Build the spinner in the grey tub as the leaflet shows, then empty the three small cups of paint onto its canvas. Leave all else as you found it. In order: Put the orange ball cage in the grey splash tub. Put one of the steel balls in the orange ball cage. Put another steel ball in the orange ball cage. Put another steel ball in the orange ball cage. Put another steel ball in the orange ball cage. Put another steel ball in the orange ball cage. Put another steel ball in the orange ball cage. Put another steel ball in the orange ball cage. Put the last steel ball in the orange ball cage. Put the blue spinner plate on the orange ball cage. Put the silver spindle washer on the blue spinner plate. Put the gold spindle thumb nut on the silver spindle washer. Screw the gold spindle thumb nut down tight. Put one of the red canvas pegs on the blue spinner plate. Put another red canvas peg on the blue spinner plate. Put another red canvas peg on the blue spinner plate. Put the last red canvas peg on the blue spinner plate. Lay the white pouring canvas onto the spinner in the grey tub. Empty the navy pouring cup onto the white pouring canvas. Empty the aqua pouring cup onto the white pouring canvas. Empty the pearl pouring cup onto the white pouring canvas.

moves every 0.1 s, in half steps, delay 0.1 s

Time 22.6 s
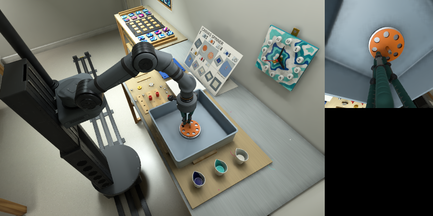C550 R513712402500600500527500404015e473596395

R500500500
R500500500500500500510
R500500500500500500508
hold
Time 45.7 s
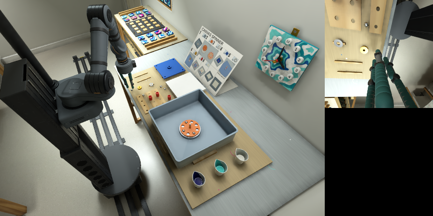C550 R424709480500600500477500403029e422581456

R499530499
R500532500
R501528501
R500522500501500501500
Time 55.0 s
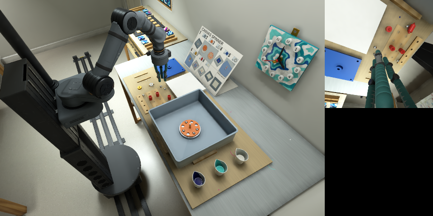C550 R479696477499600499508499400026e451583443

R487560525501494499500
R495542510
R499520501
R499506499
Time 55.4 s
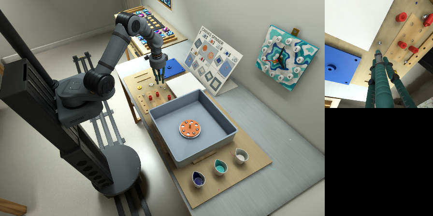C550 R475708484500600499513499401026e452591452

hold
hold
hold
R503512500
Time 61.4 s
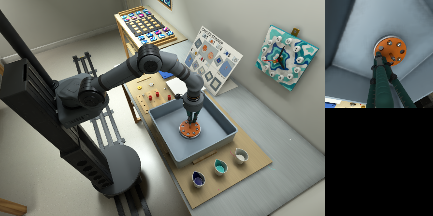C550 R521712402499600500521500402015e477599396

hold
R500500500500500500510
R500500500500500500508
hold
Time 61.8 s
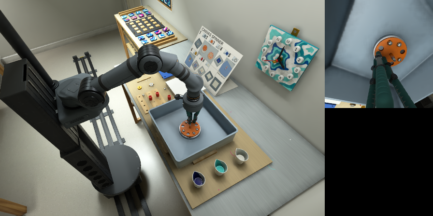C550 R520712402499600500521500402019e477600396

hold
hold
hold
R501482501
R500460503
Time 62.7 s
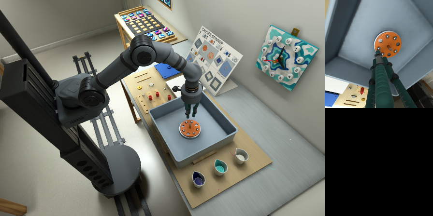C550 R517697405500600498523498403023e472590398

R431452561494492505500
R425468566493494504504
R421482570493494504500e455472543
R419490572494492505504
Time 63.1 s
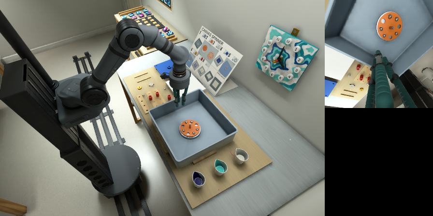C550 R502688418498600494528495404026e462579406

R418498570494492505500
R419504572494492505500
R419508572494494505500
R419510572494494505500
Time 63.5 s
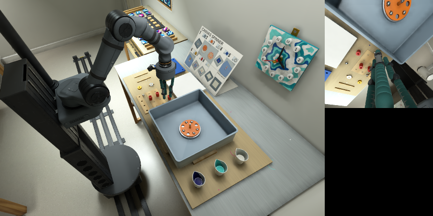C550 R485687434496599489534491406028e453575416

R419514572496494504503
R421518570496492504500
R422522569494492505500
R422526569494492505500
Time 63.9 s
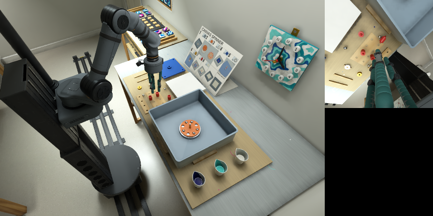C550 R468691449495599484539487409031e446574429

R424534568496494504500
R427542562496494504500
R439554554496492504500
R451562544496494504500e488552564
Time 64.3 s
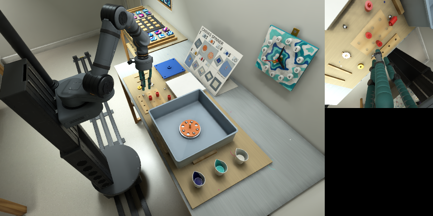C550 R452699463493597479544484412031e441579445

R471556528
R488540511
R497520503
R500506500
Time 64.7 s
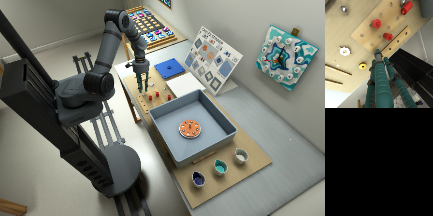C550 R446709468492597476546483413031e439588456

hold
hold
R501500499500498500500
hold
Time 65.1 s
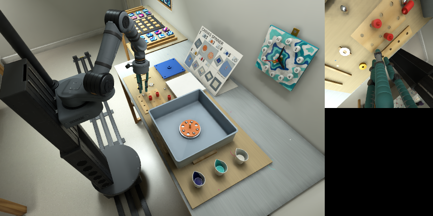C550 R446710468492597477546483413031e440588456

R500500500
hold
R500500500500502500500
R501502499501506501500
R501504499500512503497
R503506497500522503500
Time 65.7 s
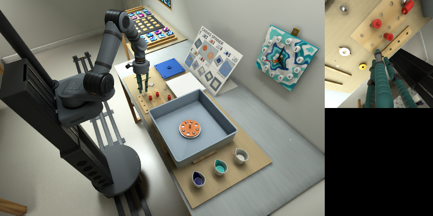C550 R446710467491597477545483412031e440588456

R503506497501530504496
R503508495500534506500
R503508495500534506500
R504510496500536506500
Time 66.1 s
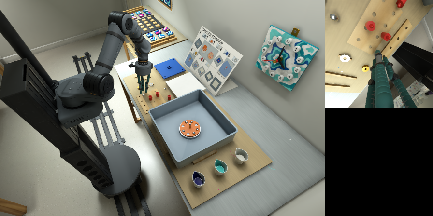C550 R447711467484597480527484405026e444590454

R504508496501534507500
R503508495500530506500
R502508496501524504497
R499514499500516503500
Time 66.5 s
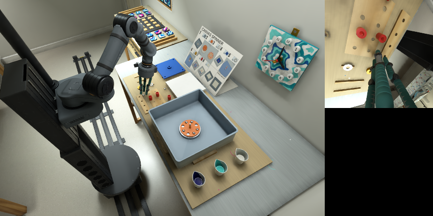C550 R447713466475596484503485401026e449592451

R496520496500508500500
R495522497500504500500
R495520497
hold
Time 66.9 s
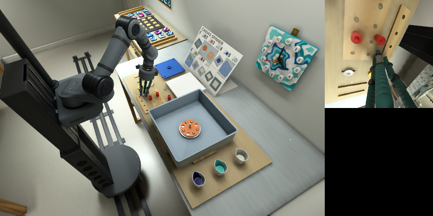C550 R447717465473595487495485401026e451595451

hold
hold
R497508497
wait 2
R496508498499500501490
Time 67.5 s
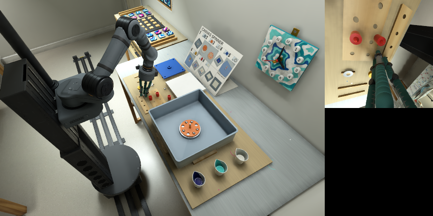C550 R447717465474596487495485401023e451595451

R496508498499500501490
R496508498500498503490
R499504499501498501493
R500502500500500500500
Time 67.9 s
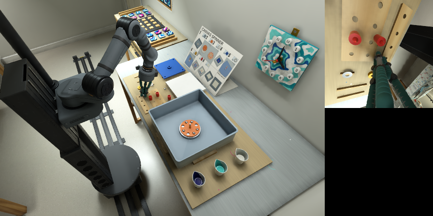C550 R446718465473595487495485401015e451596452

hold
R500502500500500500504
hold
hold
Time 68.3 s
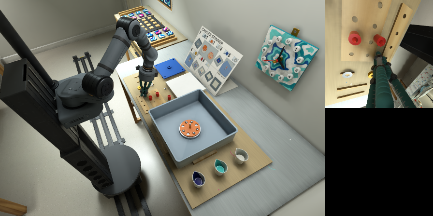C550 R446718465473595487495485401015e451596451

hold
hold
R500484500
R503464497
R509436489500498497500
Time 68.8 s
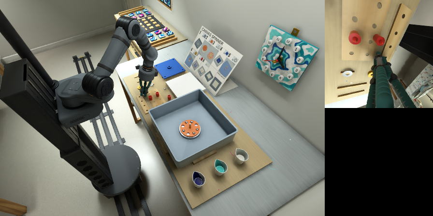C550 R446716465473595487495485401015e451595451

R517418480500498497500
R531416462502498496500
R543426446502498496500
R554440434503498495500
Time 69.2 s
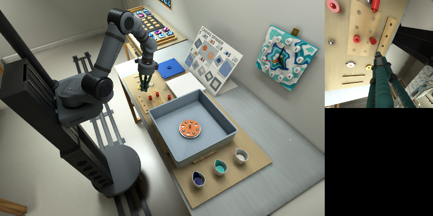C550 R451699459476597489496488401015e448582441

R560452426502496493500
R564464422502496493500
R566472420502496493500
R567480419502498493500
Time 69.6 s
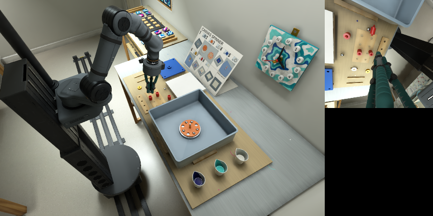C550 R464689443481598491497491400015e448574425

R567486416502498493500
R567492416502498493500e514504437
R569494418502496493500
R567496419503496492500
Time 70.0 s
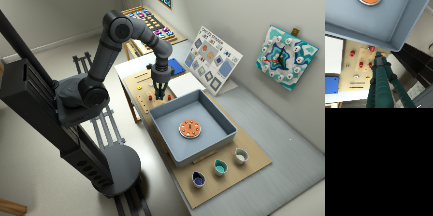C550 R479687425486599493499493400015e451573411

R567498419503498492500
R567502416503498492500
R567506416502498493500
R566512417503496492500
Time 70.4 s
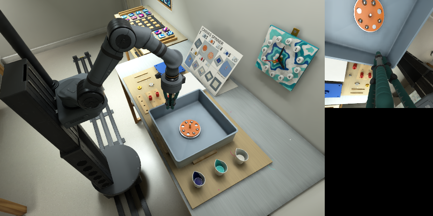C550 R493687408491599496501496400015e456575400

R566520420503496492500
R563532423503498492500
R559544428503498492500
R550560442502498490500
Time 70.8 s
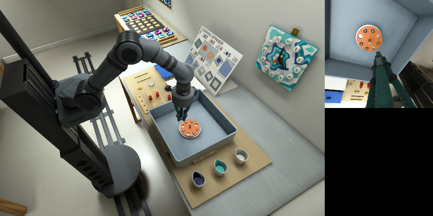C550 R507692391495600499502499400015e463581389

R537568457501498492500
R520560477500498494500
R509544492
R503522500
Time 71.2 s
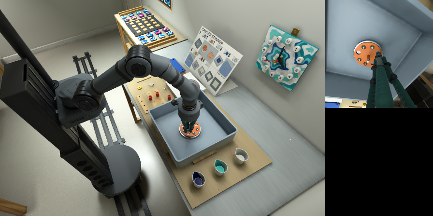C550 R514705382499600500504500400015e470591383

hold
R499500501
hold
hold
R499510501
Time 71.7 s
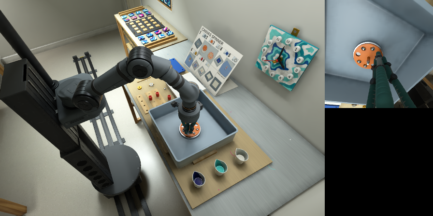C550 R514707382500600500504500400015e471593383

R499520501
R500526503
R501522501
R500514500
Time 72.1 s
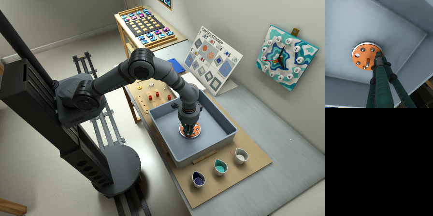C550 R514710383500600500504500400015e472595383

hold
hold
hold
R499500501500500500510
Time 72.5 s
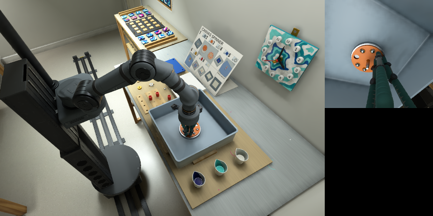C550 R514712383500600500504500400015e473596383

R499500501500500500508
hold
hold
hold
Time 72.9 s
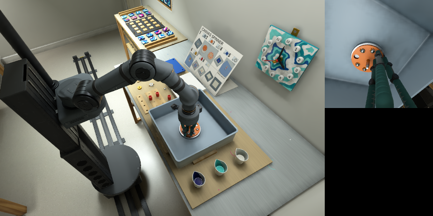C550 R514712383500600500504500400023e473596383

hold
R500482500
R500460503
R495438518501502499500e469460504
R487424536501502499500
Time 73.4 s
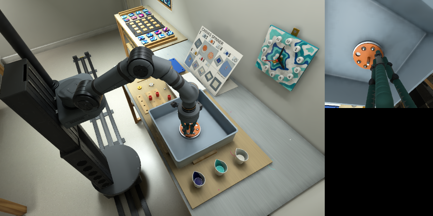C550 R514706384500600500504500400023e471593383

R478428560503502497500
R473442581502502496500
R468458593502502496500
R466470597503502497500
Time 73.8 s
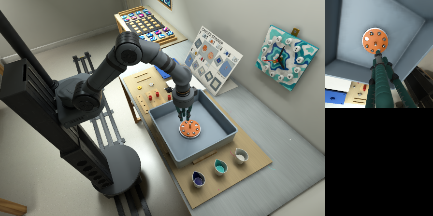C550 R509692397504600501502501400023e462582389

R464480598503502497500
R466486600503502497500
R464490601503502497500
R464494601504502496500
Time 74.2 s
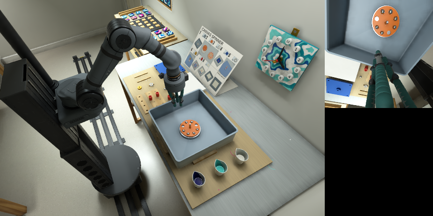C550 R501688419507600503501503400023e456575400

R464500601504502496500
R463502600504502496500
R464506601503502497500e481504554
R464510601502502496500
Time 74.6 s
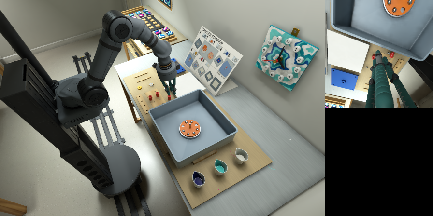C550 R493688440510599505499505400023e451573412

R464516598503502495500
R466524597504502496500
R466536594504502496500
R468548587504502496500
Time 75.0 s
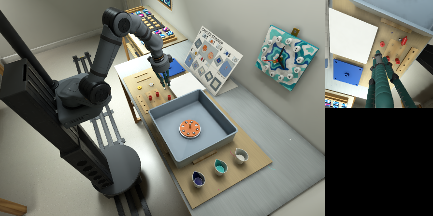C550 R486692462514599506497507400023e448576426

R475562571503502495500
R481570551
R490560528503502497500
R497542511
